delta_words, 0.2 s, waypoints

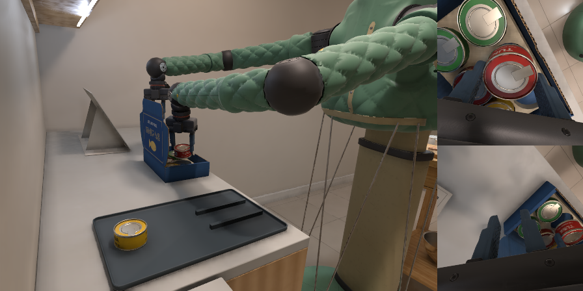R -255 182 1160, 6 99 -10, 100 -7 -6, 28. L -126 273 995, 4 99 15, 97 0 -24, 65. Base. Camera 1204, 1 25 97, 100 -5 0

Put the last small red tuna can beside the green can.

R away 1 tipaway 0 L right 1 down 29 tipaway 0 close 10 B500500500
